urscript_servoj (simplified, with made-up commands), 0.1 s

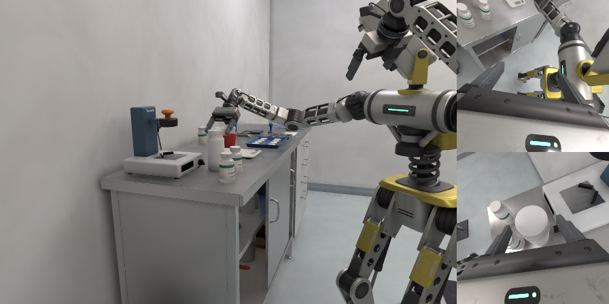R joints 50 63 -14 64 -87 82 -47, 549 -494 1067, 63 44 -64, 57 -82 0, 90. L joints 99 36 -47 99 -43 93 -7, 312 56 1289, -27 -70 -66, -96 15 23, 110. Torso joints 412. Camera 1023 721 1257, -39 -90 -21, -92 40 -2
right: servoj([0.8732, 1.0934, -0.2369, 1.1189, -1.5244, 1.4246, -0.8257])
right: rq_move(45)
left: servoj([1.7227, 0.6265, -0.8165, 1.7200, -0.7586, 1.6305, -0.1241])
left: rq_move(0)
set_torso([0.412])

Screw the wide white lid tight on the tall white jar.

right: servoj([0.6916, 1.1052, -0.1004, 1.0896, -1.3603, 1.3631, -0.9923])
left: servoj([1.7223, 0.6262, -0.8169, 1.7190, -0.7591, 1.6309, -0.1249])
